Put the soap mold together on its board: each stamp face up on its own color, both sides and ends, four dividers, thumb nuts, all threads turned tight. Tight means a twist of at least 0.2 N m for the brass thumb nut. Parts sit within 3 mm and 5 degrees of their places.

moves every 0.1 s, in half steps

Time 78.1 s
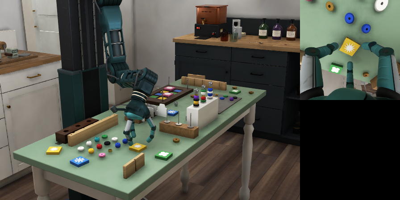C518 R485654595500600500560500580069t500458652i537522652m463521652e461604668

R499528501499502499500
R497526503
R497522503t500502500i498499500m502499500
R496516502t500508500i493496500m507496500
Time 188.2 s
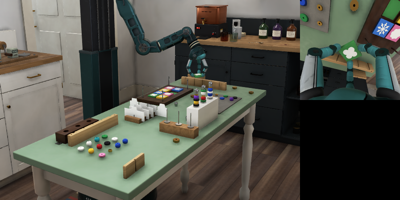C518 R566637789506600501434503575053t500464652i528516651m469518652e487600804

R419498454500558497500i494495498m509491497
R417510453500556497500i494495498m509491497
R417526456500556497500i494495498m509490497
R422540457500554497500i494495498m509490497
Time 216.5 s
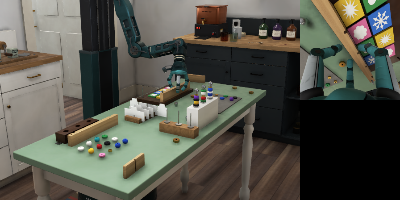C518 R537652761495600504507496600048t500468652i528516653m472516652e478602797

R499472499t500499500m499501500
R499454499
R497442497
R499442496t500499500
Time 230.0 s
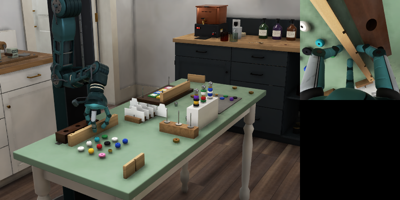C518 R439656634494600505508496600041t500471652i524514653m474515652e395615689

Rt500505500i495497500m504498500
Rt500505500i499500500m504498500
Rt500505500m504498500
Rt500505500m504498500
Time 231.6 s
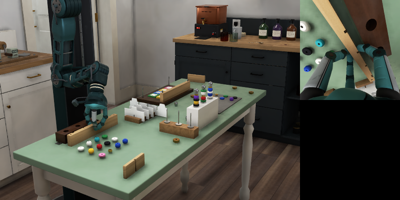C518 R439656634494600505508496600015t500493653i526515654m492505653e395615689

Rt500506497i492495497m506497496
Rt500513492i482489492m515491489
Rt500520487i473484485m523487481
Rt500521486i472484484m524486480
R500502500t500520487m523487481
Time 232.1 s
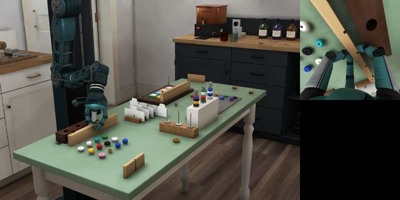C518 R439656634494600505508496600010t500494652i524514652m494503652e395615689

hold
R500498500
R502484500
R508468498500506500500
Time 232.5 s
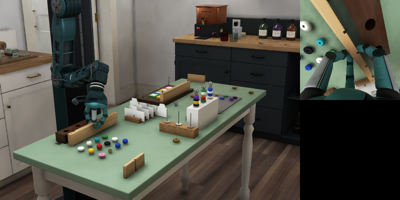C518 R439654634494600505508496600010t500494652i524514652m494503651e395615689

R532454496500520500500
R558442492498534498500
R582438472488532492500
R598440452478524486500
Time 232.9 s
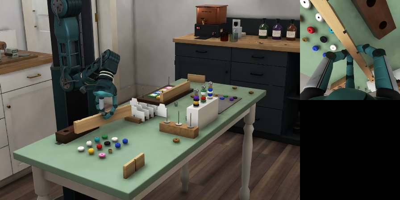C518 R454640629499600499529501596010t500494652i524514652m494503651e408617678

R604440444472516482500
R606434444470514482500
R604426448470516482500
R602422452470516480500
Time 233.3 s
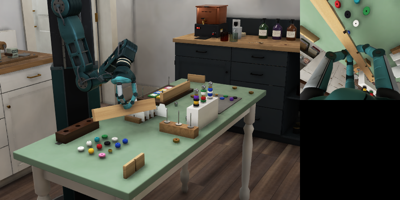C518 R477625617511597476542517589010t500494652i524514652m494503651e428614669

R602418460470516480500
R602412468472518480500
R598408476472518480500
R596404486472518480500
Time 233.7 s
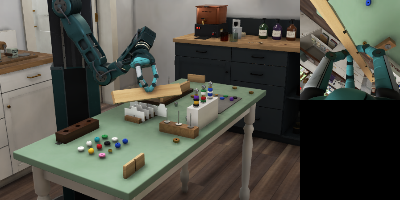C518 R497608610519588457555527579010t500494652i524514652m494503651e449606664

R594402498474518476500
R594400506476516472500
R596408518482510468500
R602422532488506460500
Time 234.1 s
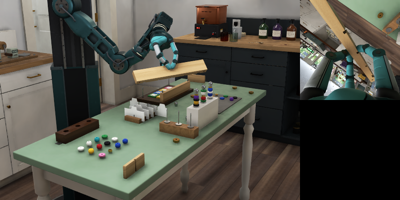C518 R521583611531573439570525566010t500494652i524514652m494503651e467594666

R608454544504498446500
R614484554520488436500
R610500564536486434500
R602506574548486434500
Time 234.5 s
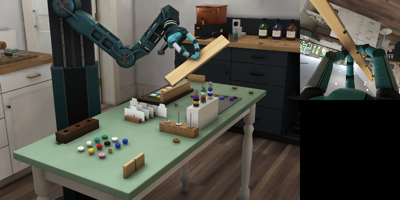C518 R547579624566560454568480570010t500494652i524514652m494503651e473588669

R588506582556490436500
R576504588564494442500
R564500592570498450500
R554498592574500456500
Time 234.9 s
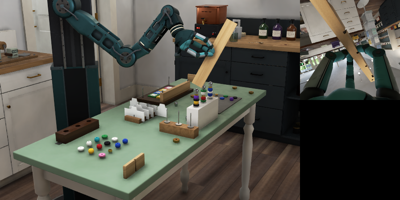C518 R562578642586545477550431553010t500494652i524514652m494503651e474587670

R540496594578502466500
R524496592582504476500
R512496592586506486500
R506498594586506494500
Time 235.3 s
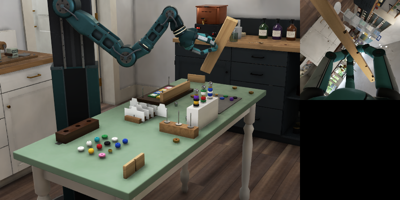C518 R569577665594534498534406492010t500494652i524514652m494503651e474587670

R496498594584504502500
R486500594584504512500
R474502594582504522500
R466508598578502532500
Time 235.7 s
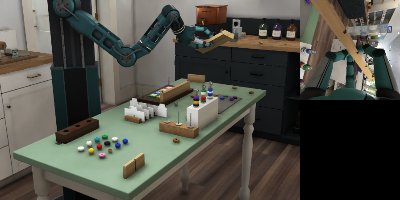C518 R566577686590541516542432439010t500494652i524514652m494503651e474587671

R458524600570502546500
R452542600558504556500
R452566598538508562500
R452584598520512564500
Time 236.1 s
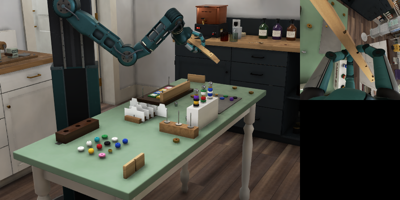C518 R556589708568567530555480419010t500494652i524514652m494503651e474587676

R446588596508514562500
R438586592498512556500
R430580588490512552500
R422574586486512548500
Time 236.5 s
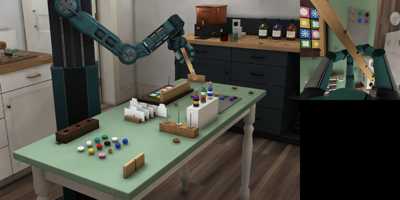C518 R541607728537591521550500414010t500494652i524514652m494503651e473588688

R412570584480514544500
R408566582476516540500
R412556586478520532500
R422550594482526524500
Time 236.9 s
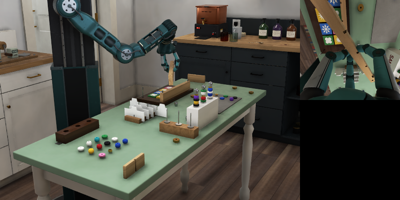C518 R522621746512599502538498407010t500494652i524514652m494503651e467590702

R438544608490536514500
R456534614496542504500
R476518574500528500500
R494504526
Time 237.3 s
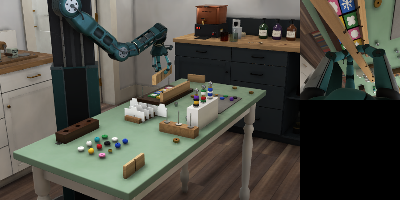C518 R513627765507600496516495401010t500494652i524514652m494503651e460590713

hold
hold
hold
hold
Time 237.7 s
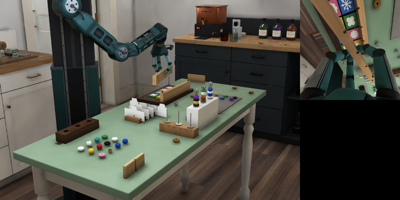C518 R514627765507600497516496401010t500494652i524514652m494503651e460590713

R482512542500516500500
R466522580500530500500
R464524582500528498500
R470522564500522498500
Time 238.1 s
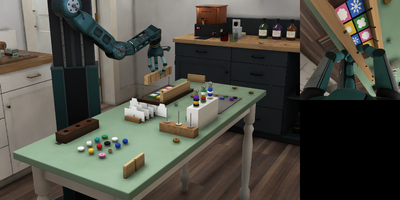C518 R508631779507600496498496400010t500494652i524514652m494503651e456589720

R480520538502516500500
R490518518502508500500
R498512506
R500504502
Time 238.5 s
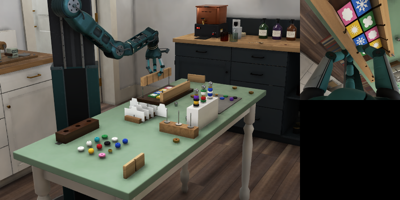C518 R506634783506600496493496400010t500494652i524514652m494503651e454589722

hold
hold
hold
hold
hold
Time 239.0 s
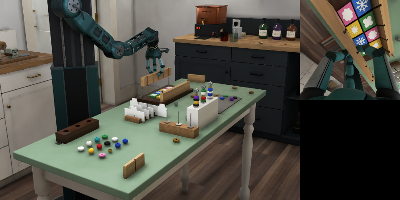C518 R506634783506600496493496400010t500494652i524514652m494503651e454589722

R496504502502502500500
R494506504502504500500
R496508504502504500500
R500508502
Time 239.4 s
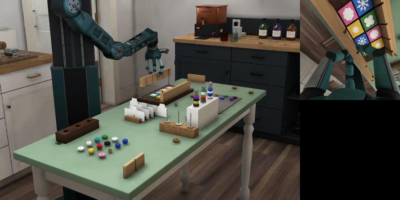C518 R505635784506600497490498400010t500494652i524514652m494503651e454590722

R500508500
R500508498
R500508498
R500508500
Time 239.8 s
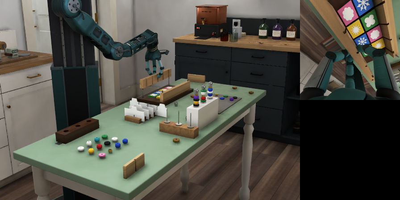C518 R505637784506600497490498400010t500494652i524514652m494503651e453590722

R500506500
R500504500
hold
hold
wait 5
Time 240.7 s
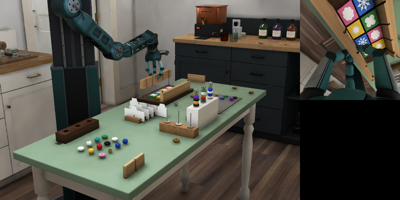C518 R505637784506600497490498400010t500494652i524514652m494503651e453590722

R500500502498500500500
R500502502
R498508502
R498512500
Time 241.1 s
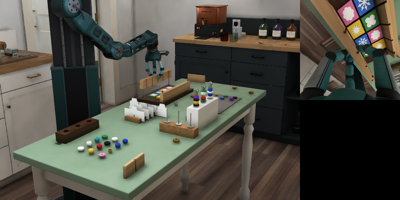C518 R505638784506600496490497401010t500494652i524514652m494503651e453590722

R500514498
R500514498
R500512500
R500512500
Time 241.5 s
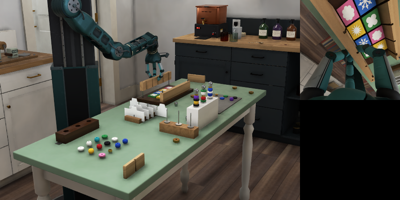C518 R505641784506600496490497401010t500494652i524514652m494503651e453590722

R500512500
R500512500
R500512500
R500512500
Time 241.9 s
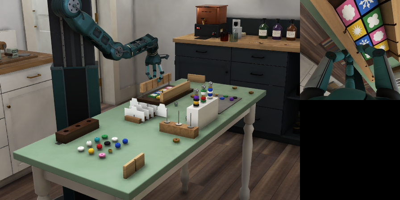C518 R505643784506600496490497401010t500494652i524514652m494503651e453590722

R500512500
R500512500
R500512500
R500512500
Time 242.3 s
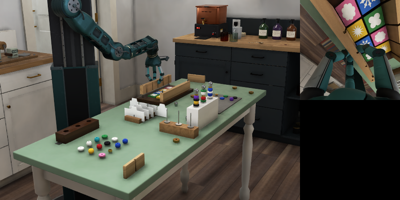C518 R505646784506600496490497401010t500494652i524514652m494503651e453590722

R500512500
R500512500
R500512500
R498512500
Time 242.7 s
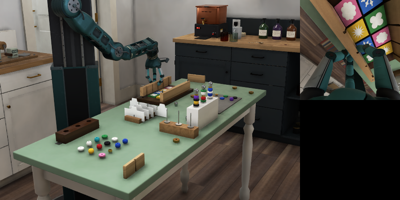C518 R505648784506600496490497401010t500494652i524514652m494503651e453590722

R498512500
R500512500m522487482
R500512500
R500512500
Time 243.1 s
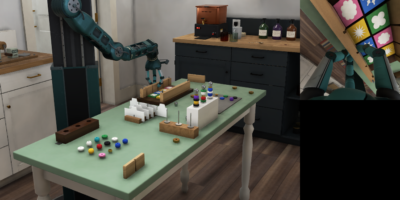C518 R505651784506600496490497401010t500494652i524514652m494503651e453590722

hold
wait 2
R500502500t500518488i474485486m521488483
Rt500506494i482490492m509495492
Rt500486499i496497498m490506499
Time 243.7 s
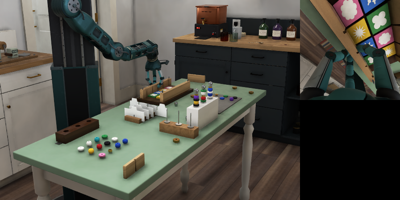C518 R505651784506600496490497401011t500494652i524514652m494503651e453590722

Rt500479500i503502500m479512501
Rt500478501i504502500m477513502
Rt500482501i505503500m482511502
Rt500492501i503502500m493504501
